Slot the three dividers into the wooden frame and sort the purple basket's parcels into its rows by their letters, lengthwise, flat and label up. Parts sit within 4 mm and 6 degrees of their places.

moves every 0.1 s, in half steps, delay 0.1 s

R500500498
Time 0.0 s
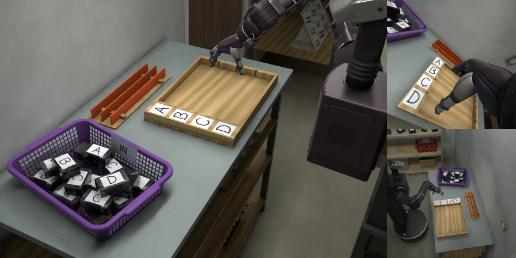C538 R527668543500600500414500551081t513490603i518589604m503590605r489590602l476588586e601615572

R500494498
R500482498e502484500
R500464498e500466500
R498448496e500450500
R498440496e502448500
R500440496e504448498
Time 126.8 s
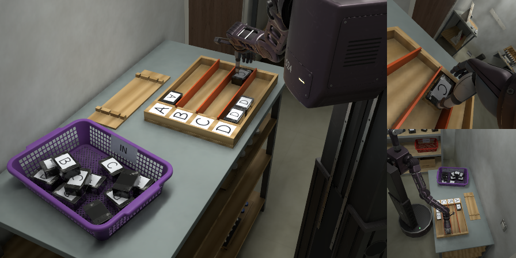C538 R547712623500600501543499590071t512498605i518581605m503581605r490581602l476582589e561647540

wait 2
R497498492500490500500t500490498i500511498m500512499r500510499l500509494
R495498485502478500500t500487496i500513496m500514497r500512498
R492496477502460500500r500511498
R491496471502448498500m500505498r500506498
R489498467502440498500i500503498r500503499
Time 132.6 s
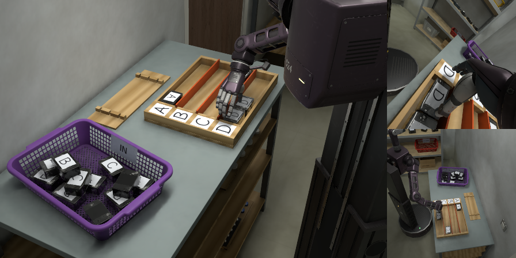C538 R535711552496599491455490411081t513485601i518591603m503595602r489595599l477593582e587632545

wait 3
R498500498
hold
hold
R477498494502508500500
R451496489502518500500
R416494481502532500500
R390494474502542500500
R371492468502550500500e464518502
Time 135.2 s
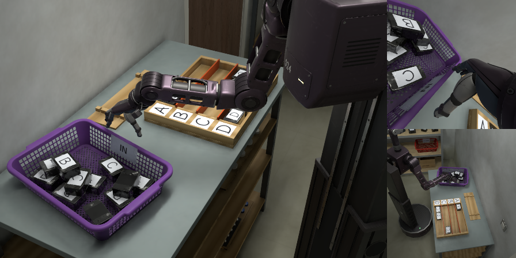C538 R448705512497600501411497546081t513485601i517591603m503595602r489595599l477593582e538665502

R468518418500552498500e439486409
R477540433500542500500
R486554458500524500500
R494554479500512500500
R501536494
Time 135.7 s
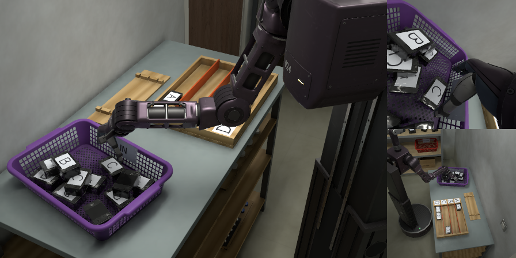C538 R441710494499600502435498576081t513485601i518591603m503595602r489595599l477593582e525662484

hold
hold
hold
hold
hold
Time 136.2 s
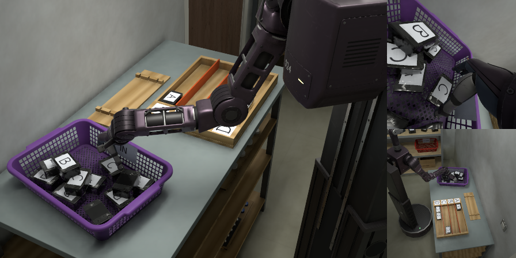C538 R441715494500600502436498577081t513485601i518591603m503595602r489595599l477593582e524661483

hold
R502498500
R504498500
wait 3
R498518498
R496534498498500502500
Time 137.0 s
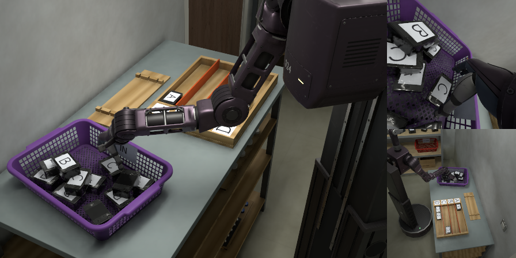C538 R441715494500600502436498577081t513485601i517591603m503595602r489595599l477593582e524662483

R496544498
R498538498
R500526498
hold
hold
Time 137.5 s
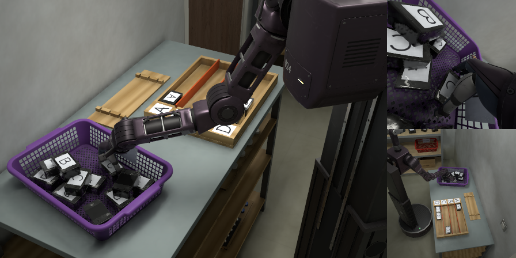C538 R440724494499600501436499577081t513485601i518591603m503595602r489595599l477593582e522660483

hold
Rt500503502i500493502m500495503r500495503l500495504
Rt500505503
Rm500495502r500495502
Rt500506502i500500499m500494500r500494501l500496503
Rt500501501i500504499m500495500
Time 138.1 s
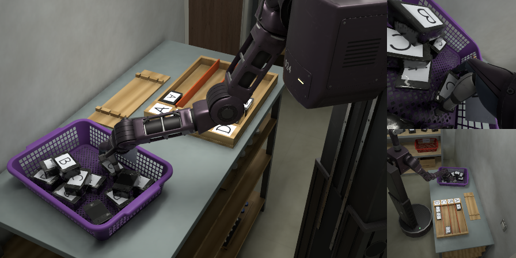C538 R440723494499600501436499577081t512487602i517583606m503590605r490590602l476588586e522660483

Rm500494500r500495500
Rm500494500r500495500
Rm500494500
Rm500499500r500495500
Rt500508503i500498501m500499501r500497500l500495503
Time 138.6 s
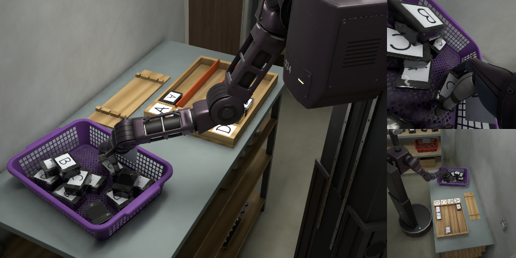C538 R441723494499600501436499577081t513487602i517587605m503582605r490583602l476585587e522660483

Rt500515504i500495502m500498501
Rt500519504i500493502m500496500r500498500
Rt500516504m500494500r500496501
R500500498e494498521
Re489496543
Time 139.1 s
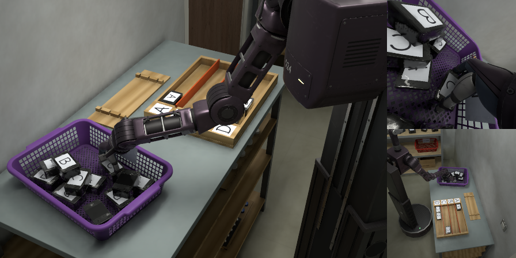C538 R441723494499600501436499577080t513491604i517584606m503582605r489582602l476580590e522660483

Rt499515503r501497500e486492557
Re484490557
R500500498e480486554
Re477482550
Re473478547
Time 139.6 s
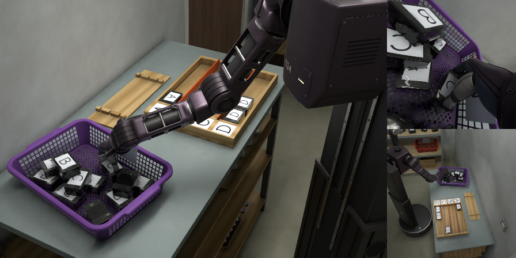C538 R440723494499600501436498577080t513491604i517584606m503582605r490582602l476580590e519658494

Re471474543
R502498498e470472539
Re468470535
Re467468531
Re465468525
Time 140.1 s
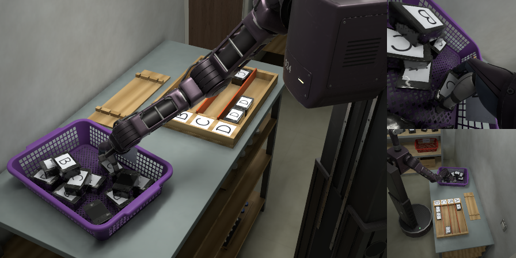C538 R441723494499600501436498577080t513491604i517584606m503582605r490582602l476580590e512653504

Re466466521
Re464464516
R500500498e465464510
Re465464506
R502500496e464464502
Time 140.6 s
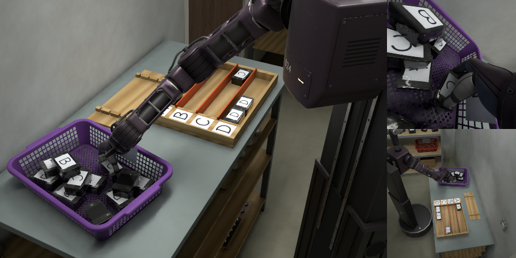C538 R440723494499600501436498577080t513491604i517584606m503582605r490582602l476580590e504645509

Re466462498
Re466464494
Re467464489
Rt499513503i500495501r500496501e467464485
R502498498e470464483
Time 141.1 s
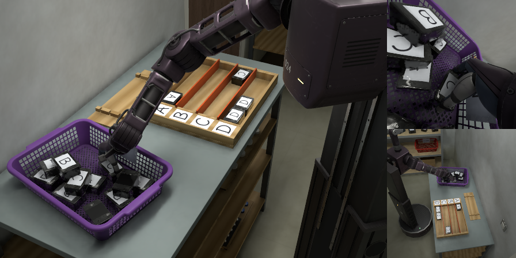C538 R440723494499600501436498577080t513491604i517584606m503582605r490582602l476580590e496636509

R502482498e476464498
R502462500e482462518
R506426505500504500500e481442544
R515398512498506500500e483424565
R531378527498514498500e495414584
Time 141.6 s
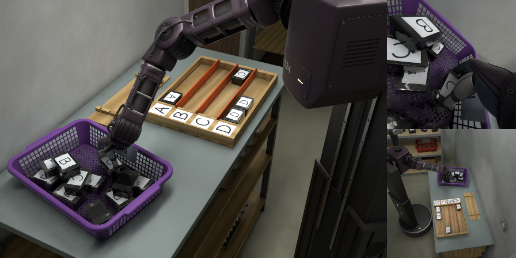C538 R441715494498600501437498578080t513490604i517583606m503582605r489582602l476580590e490622514

R552380546498520498500e507410589
R573402568496530498500e521418591
R594436584496538496500e533432586
R607472596494544495500e549458586
R610498600494548495500e560480581
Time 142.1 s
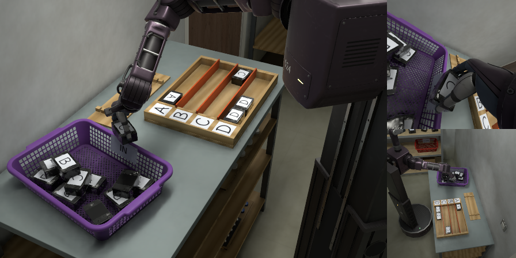C538 R453694506500600499452501588080t513490604i517583606m503582605r489582602l476580590e493607530

R610518602494548497500e568494578
R608524600494546497500e575500572
R610528602494546497500
R608528600494546497500
R610528600494546499500
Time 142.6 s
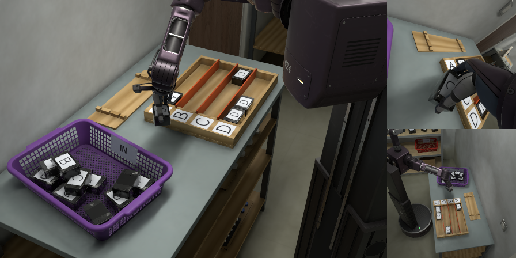C538 R478697529500600493488507599080t513490604i517583606m503582605r489582602l476580590e509605548

R610528600494546499500
R608526600494544501500
R606526598494544501500
R603526595494544501500
R592524586496540500500
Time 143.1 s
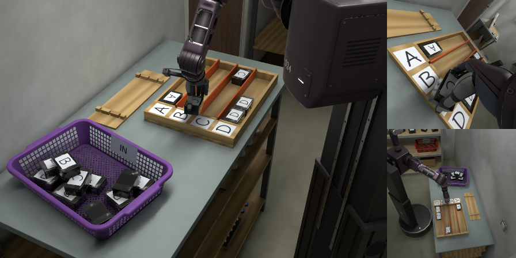C538 R506705555496599488528513595080t513490604i517583606m503582605r489582602l476580590e528600560

R568522563498528500500
R540522536498516500500
R520520518500510500500e500510498
Re502510498
R504504500
